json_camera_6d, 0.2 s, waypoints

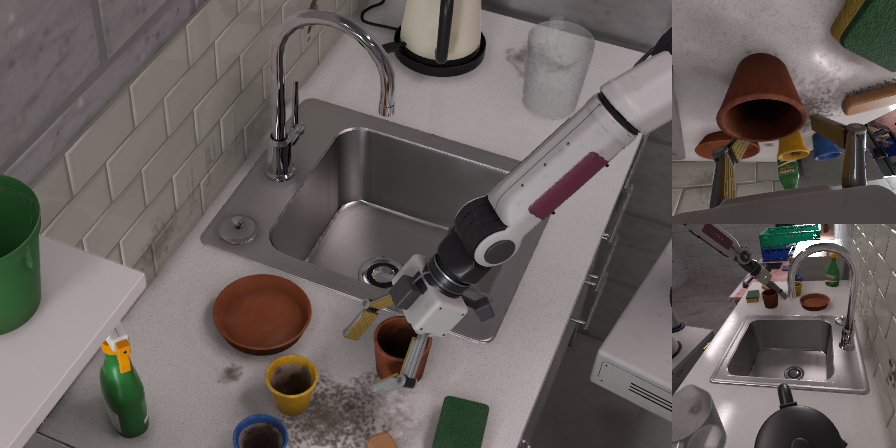R 44 201 1604, -56 69 45, 30 68 -67, 111. Camera 2241, 2 -70 -71
{"arm": {"position": [0.044, 0.201, 1.604], "rotation": [0.771, 0.243, 0.588, 0.296, 0.681, -0.670], "gripper": 0.111}}

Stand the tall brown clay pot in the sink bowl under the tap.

{"arm": {"position": [0.044, 0.200, 1.604], "rotation": [0.771, 0.242, 0.589, 0.296, 0.683, -0.668], "gripper": 0.111}}
